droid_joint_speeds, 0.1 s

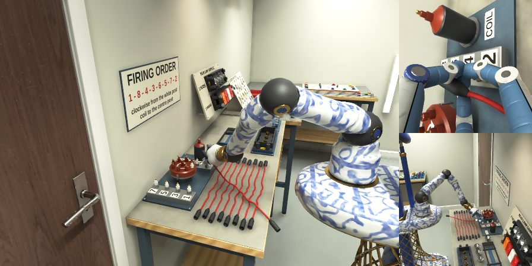R joints -42 62 -42 115 -118 25 10, 606 -114 81, 60 -64 -47, -32 35 -88, 0, tips 0 -8 143, 2 1 141, -7 1 144. Torso joints 579. Base. Camera 271 894 623, 32 -87 -37, -94 -34 -3

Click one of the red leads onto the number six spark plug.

[0.05, -0.33, -0.09, 0.05, 0.01, -0.32, -0.18, 0.99, 0.000, 0.030, 0.000, -0.020, -0.020, 0.000, 0.031, -0.011, 0.000, 0.001, 0.000, 0.000, 0.00]
